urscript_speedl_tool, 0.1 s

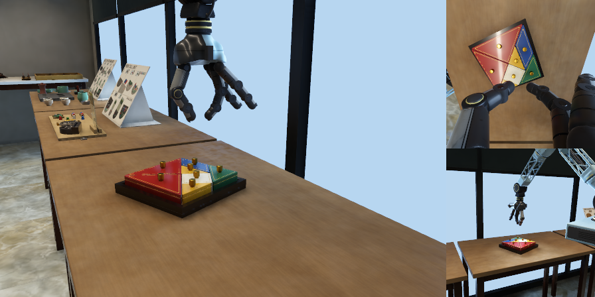R -54 146 885, 1 100 1, 90 -1 44, 23, tips 0 -24 176, 30 116 165, 0 22 178, -30 125 157. Camera 346, 0 26 97, 100 0 0

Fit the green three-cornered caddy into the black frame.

halt
